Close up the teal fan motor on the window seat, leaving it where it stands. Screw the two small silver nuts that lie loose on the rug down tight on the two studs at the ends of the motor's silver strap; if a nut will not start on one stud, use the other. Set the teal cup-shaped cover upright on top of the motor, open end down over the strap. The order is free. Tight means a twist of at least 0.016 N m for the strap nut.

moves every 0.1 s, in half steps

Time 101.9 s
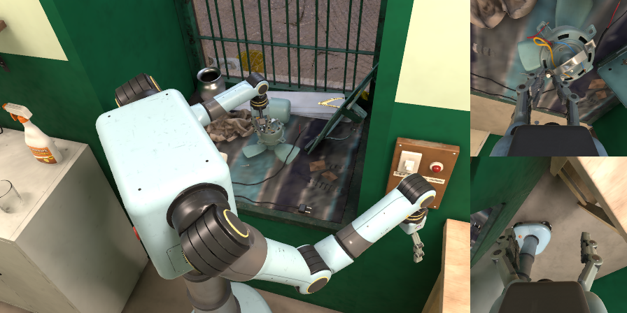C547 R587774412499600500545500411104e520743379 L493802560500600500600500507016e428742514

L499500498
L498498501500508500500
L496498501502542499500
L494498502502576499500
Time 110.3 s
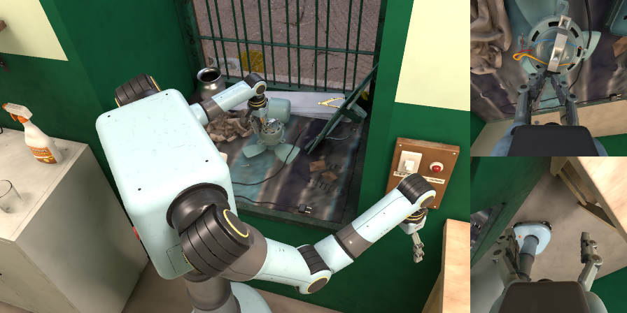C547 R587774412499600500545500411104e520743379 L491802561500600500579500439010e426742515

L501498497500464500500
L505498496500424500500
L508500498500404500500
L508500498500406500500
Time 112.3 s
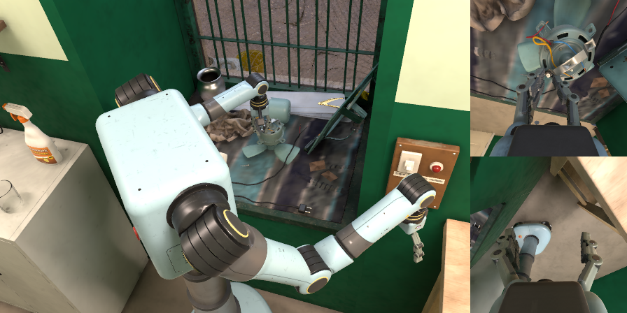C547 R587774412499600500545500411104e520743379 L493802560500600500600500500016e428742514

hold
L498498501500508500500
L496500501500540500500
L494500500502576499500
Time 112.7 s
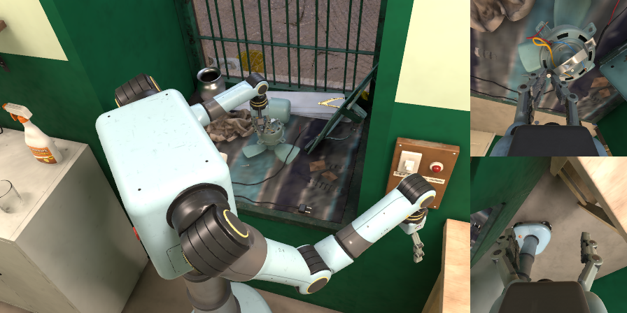C547 R587774412499600500545500411104e520743379 L492802560500600500600500493010e428742514

L494500500502596499500
L492500502500592500500
L495500504500560500500
L498498501500516500506
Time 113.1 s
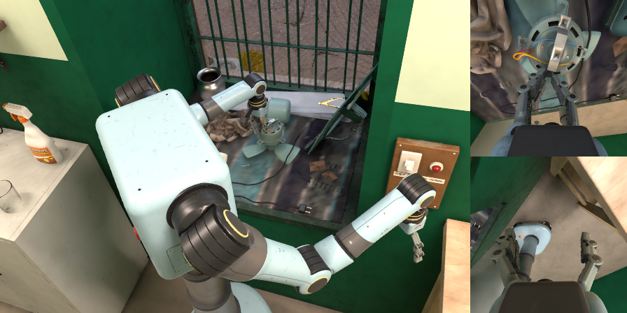C547 R587774412499600500545500411104e520743379 L491802561500600500579500439010e426742515

L503500497500464500500
L505500496500424500500
L508498498500404500500
L506498498500406500500
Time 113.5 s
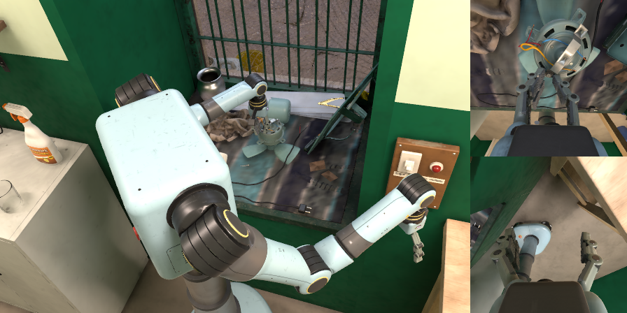C547 R587774412499600500545500411104e520743379 L492802560500600500598500478016e427742514

L504500499500440500500
hold
L500498500499496498500
hold
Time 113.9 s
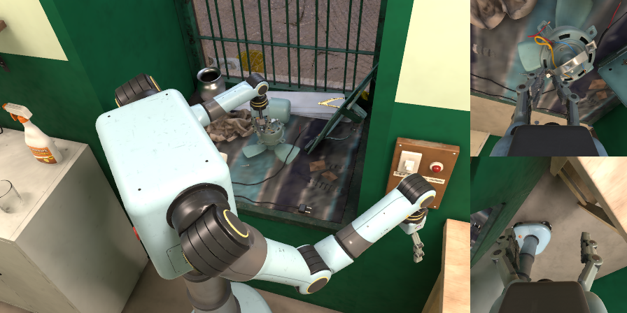C547 R587774412499600500545500411104e520743379 L493802560500600500600500505016e428742514

hold
hold
L498500501500504500500
L496500501500508500493
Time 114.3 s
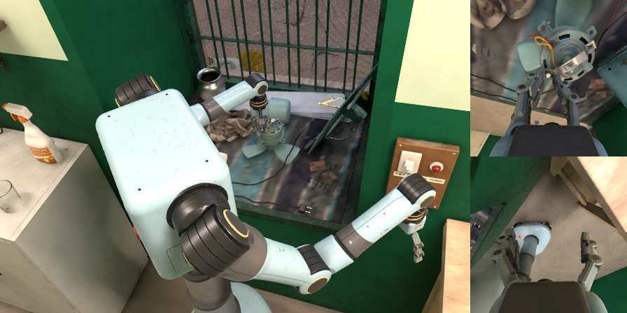C547 R587774412499600500545500411104e520743379 L493802560500600500600500504016e427742514

hold
L498500501500510500500
L496500499501542502500
L494500500501576502500
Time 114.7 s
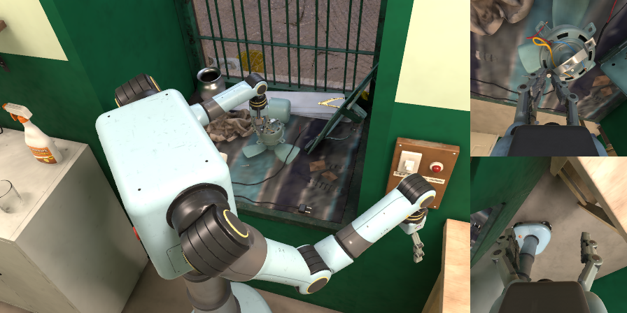C547 R587774412499600500545500411104e520743379 L492802560500600500599500489011e427742515

L494500502500594500500
L494498502500592500500
L496500501500560500500
L498498501500518500505
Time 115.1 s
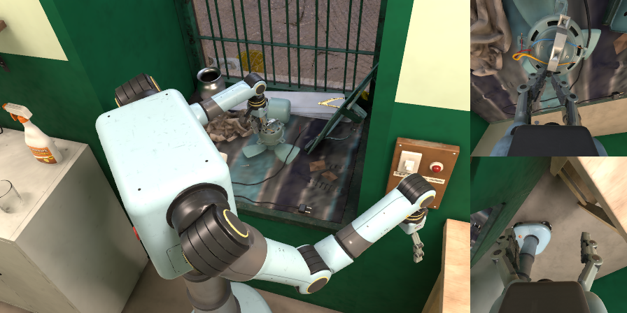C547 R587774412499600500545500411104e520743379 L491802561500600500577500436011e426742515

L501498497500464500500
L505500496500424500500
L508500498500404500500
L506498498500406500500
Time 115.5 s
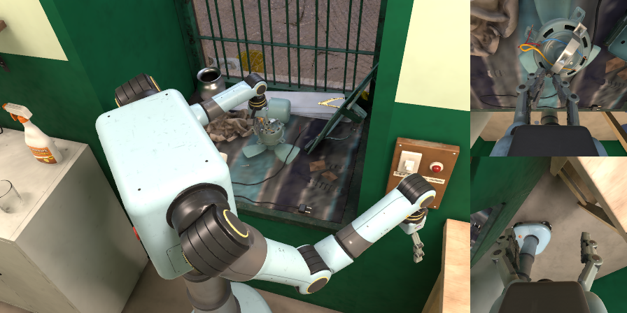C547 R587774412499600500545500411104e520743379 L492802560500600500597500474016e427742515

L504498499500440500500
L502500499500476500493
L500500500
L497500499500508500500
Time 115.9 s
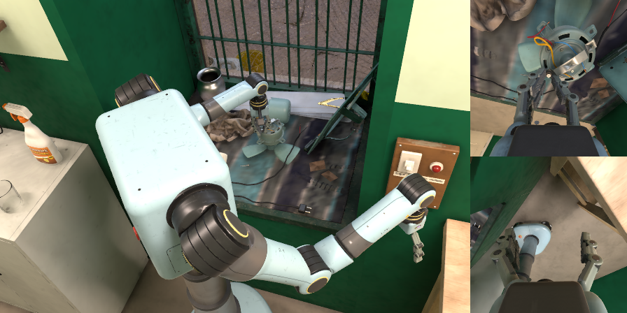C547 R587774412499600500545500411104e520743379 L492802560500600500600500501011e428742514

L496500499500542500500
L496498501500576500500
L494498502500596500500
L495500504502592499500
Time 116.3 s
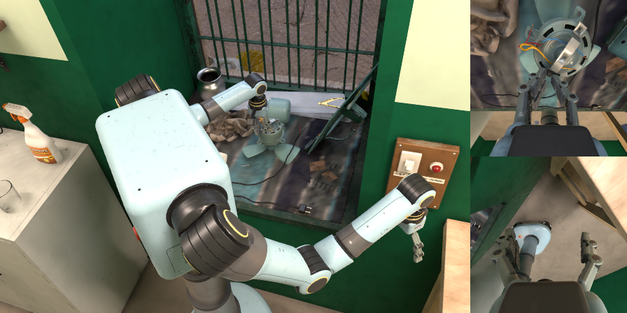C547 R586774412499600500545500411104e520743379 L491802560500600500590500457010e426742515

L497500503502560499500
L500498500500516500506
L504498499500464500500
L505498496500424500500
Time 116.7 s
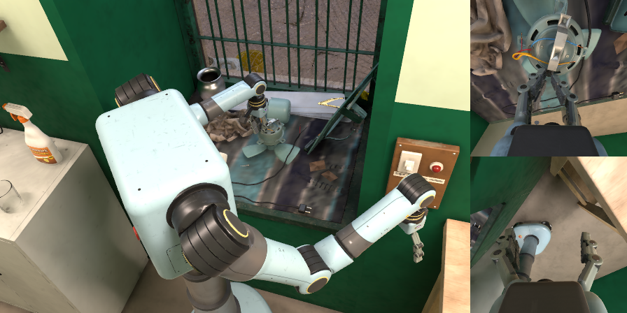C547 R587774412499600500545500411104e520743379 L491802561500600500582500443010e426742515

L508498498500404500500
L508498498499406498500
L504500501499440498500
L500500500500476500496
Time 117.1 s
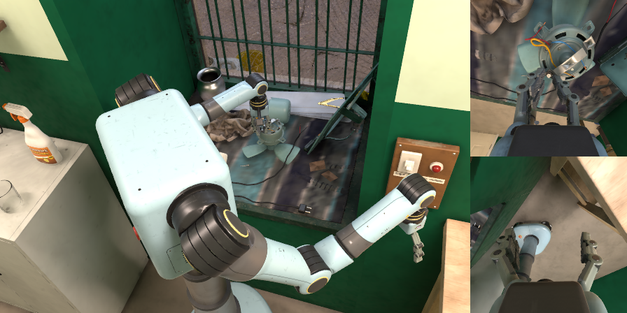C547 R587774412499600500545500411104e520743379 L492802560500600500600500499016e427742514

hold
L499500498500508500500
L497500499500542500497
L494500500500576500500
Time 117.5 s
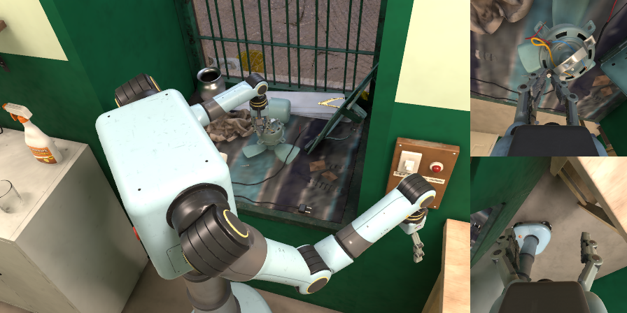C547 R587774412499600500545500411104e520743379 L492802560500600500600500496010e427742514

L492500502500596500500
L493500504500592500500
L497500503500560500500
L498500501502516499506
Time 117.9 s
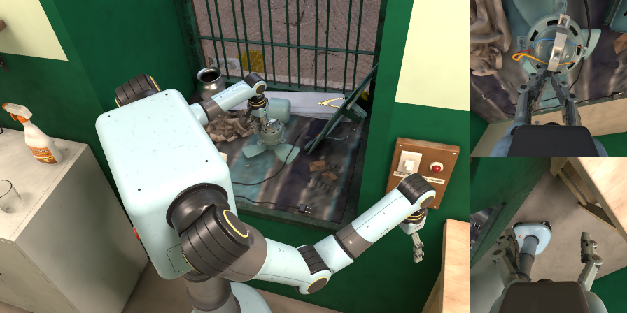C547 R586774412499600500545500411104e520743379 L491802561500600500579500438009e426742515

L503500497500464500500
L505498496500424500500
L507498496500404500500
L508498498500406500500
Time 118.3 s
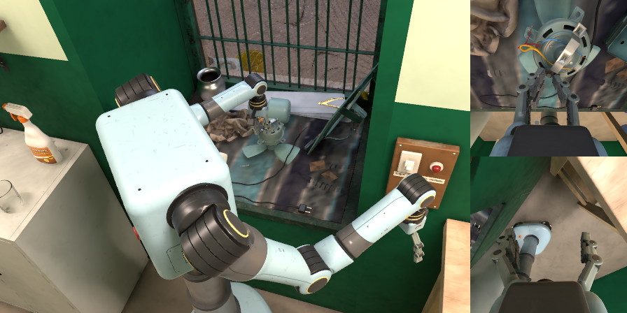C547 R587774412499600500545500411104e520743379 L492802560500600500597500474016e427742514

L504500499500440500500
L500500500500478500493
hold
L500498500500508500500
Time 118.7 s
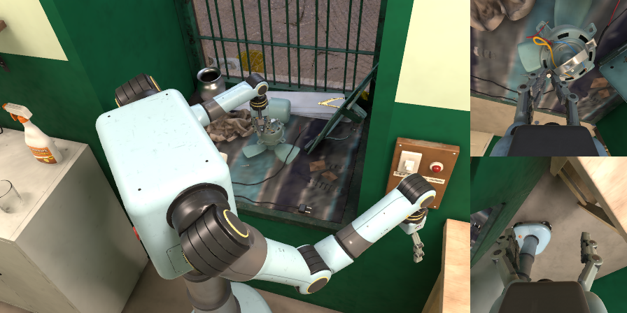C547 R587774412499600500545500411104e520743379 L492802560500600500600500501011e427742514

L497498499500540500500
L496498499500576500500
L492498502500596500500
L492498502500592500500
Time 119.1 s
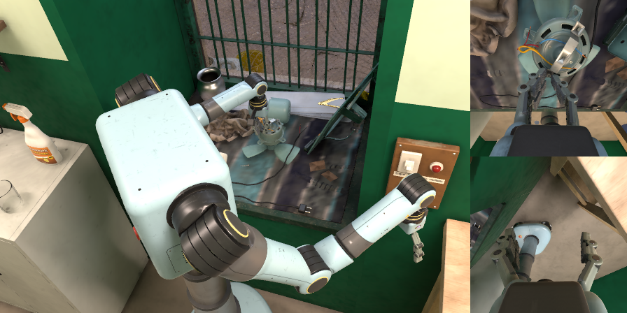C547 R587774412499600500545500411104e520743379 L492802560500600500590500457010e427742514

L494498502500560500500
L498498501500516500506
L503498497500464500500
L505498496500424500500
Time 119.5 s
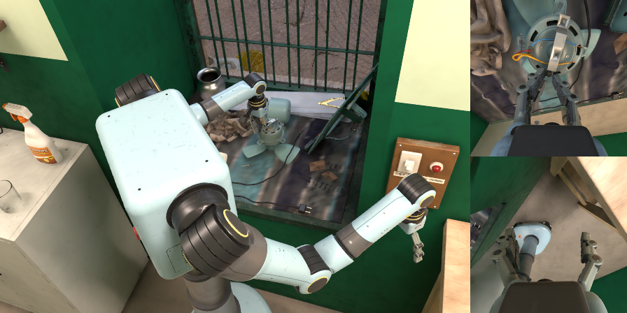C547 R587774412499600500545500411104e520743379 L491802560500600500582500443016e426742515

L507500496500404500500
L506500498500406500500
L504500499500440500500
L502500499500478500493
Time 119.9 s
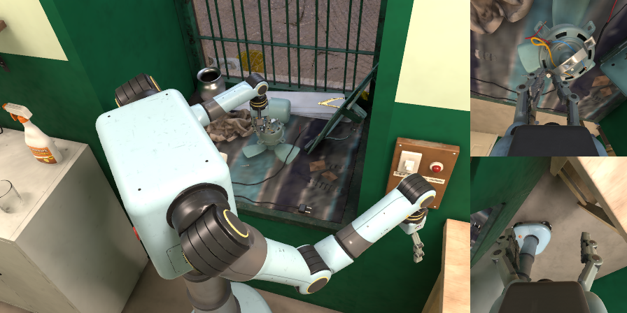C547 R587774412499600500545500411104e520743379 L493802560500600500600500499016e428742514

hold
L499498498500508500500
L496498499500540500500
L494498500500576500500
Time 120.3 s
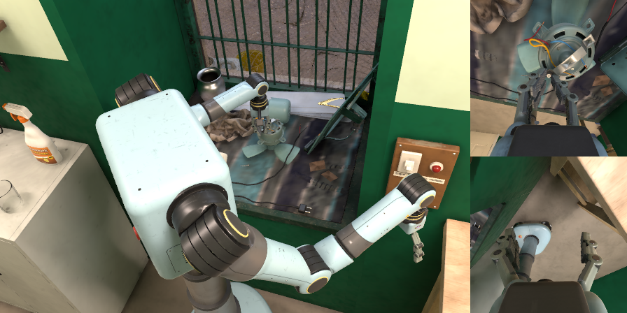C547 R587774412499600500545500411104e520743379 L492802560500600500599500490010e427742514

L492498502500596500500
L494498502500592500500
L496498501502558499500
L498498501502516499506
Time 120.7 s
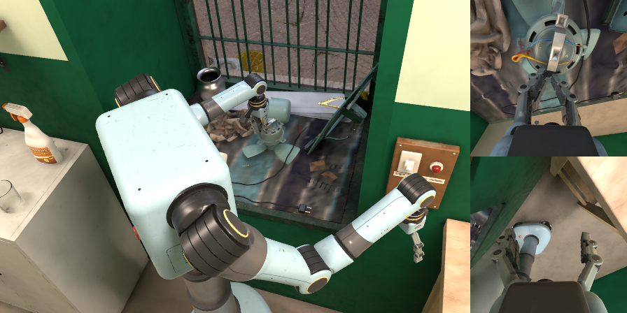C547 R587774412499600500545500411104e520743379 L491802560500600500577500436010e426742515

L501498497500464500500
L505498496498424501500
L507500496498404501500
L508500498500408500500
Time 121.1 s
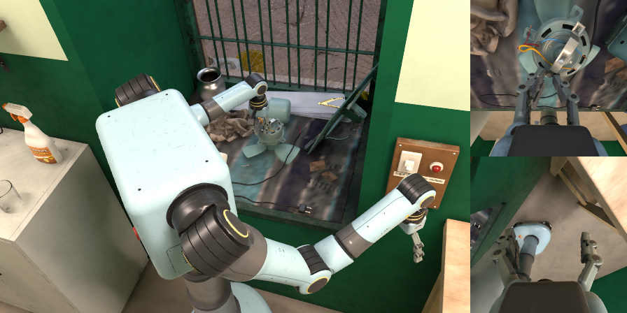C547 R587774412499600500545500411104e520743379 L492802560500600500597500475016e427742514

L504500499500440500500
hold
hold
hold
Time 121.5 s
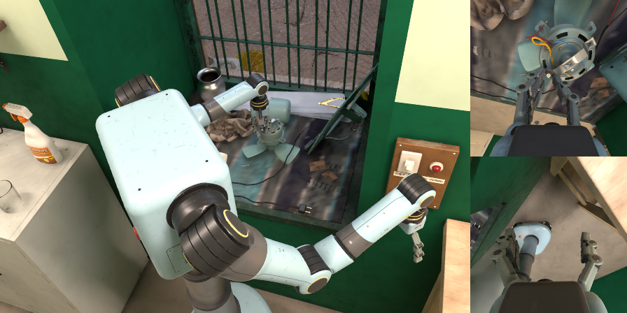C547 R587774412499600500545500411104e520743379 L493802560500600500600500501016e428742514

L498498501500496500500
L498498501500490500493
hold
L500500500500504500500
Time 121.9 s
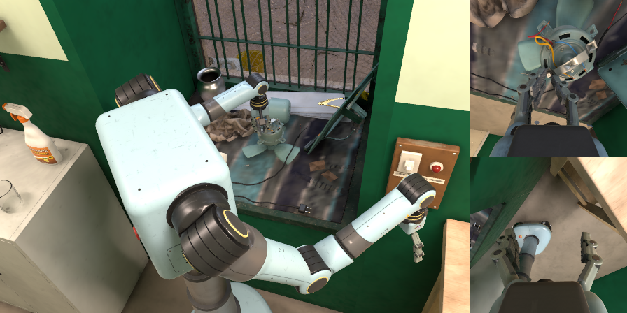C547 R587774412499600500545500411104e520743379 L493802560500600500600500505010e428742514

L496498499500540500500
L494498500502576499500
L492498502502594499500
L494498502500592500500
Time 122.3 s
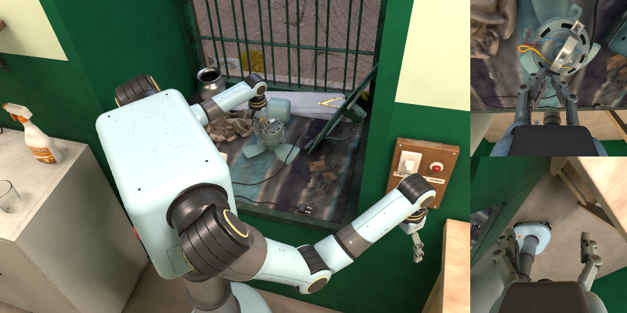C547 R587774412499600500545500411104e520743379 L491802560500600500589500454010e426742514

L496498501500560500500
L498498501500518500506
L502498499500464500500
L505500496500424500500
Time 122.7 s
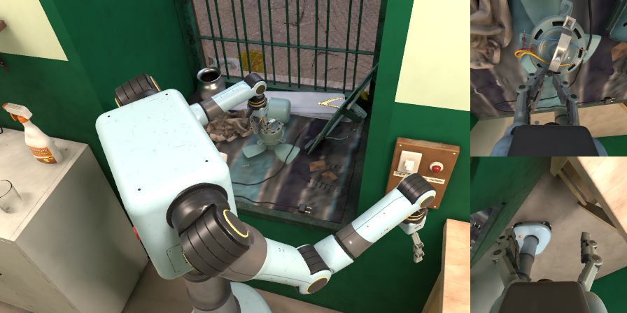C547 R587774412499600500545500411104e520743379 L491802560500600500589500454016e426742515

L507500496500404500500
L508500498500406500500
L504498499500440500500
L500500500500476500493
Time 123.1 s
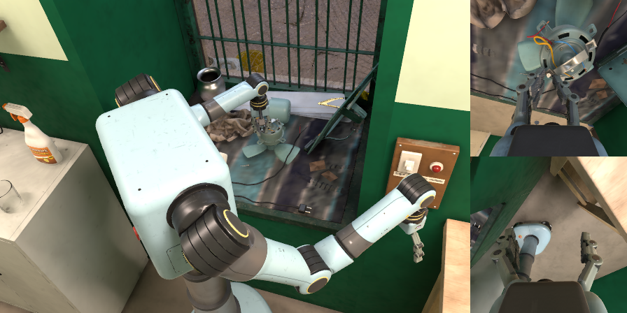C547 R587774412499600500545500411104e520743379 L493802560500600500600500505016e428742514

hold
L498500501500508500500
L496498499500542500500
L494498500500576500500
